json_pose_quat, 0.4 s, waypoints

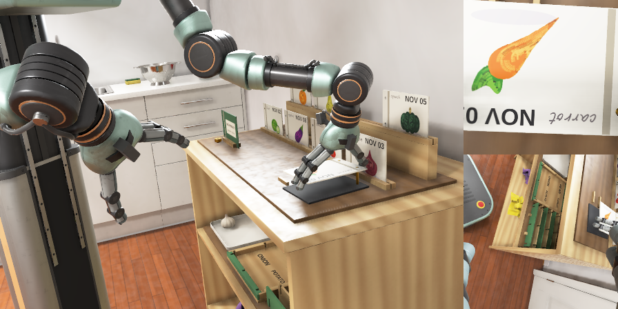R 298 -101 188, -11 71 -70, 35 69 64, 126, tips 0 -75 146, 12 74 147, -12 74 147. L 468 322 47, -28 23 -93, 65 76 -1, 126, tips 0 89 136, 12 -87 138, -12 -88 137. Base. Camera 711 -587 390, -46 84 -28, 89 45 -10
{"right": {"position": [0.298, -0.101, 0.188], "rotation": [0.120, -0.145, -0.910, -0.369], "gripper": 0.126, "thumb": [0.000, -0.075, 0.146], "index": [0.012, 0.074, 0.147], "middle": [-0.012, 0.074, 0.147]}, "left": {"position": [0.468, 0.322, 0.047], "rotation": [0.173, -0.339, -0.923, -0.059], "gripper": 0.126, "thumb": [0.000, 0.089, 0.136], "index": [0.012, -0.087, 0.138], "middle": [-0.012, -0.088, 0.137]}, "base": [0.000, 0.000, 0.000]}

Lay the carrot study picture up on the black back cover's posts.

{"right": {"position": [0.299, -0.101, 0.188]}, "left": {"position": [0.468, 0.322, 0.038], "thumb": [0.000, 0.081, 0.141], "index": [0.012, -0.080, 0.142], "middle": [-0.012, -0.081, 0.141]}}
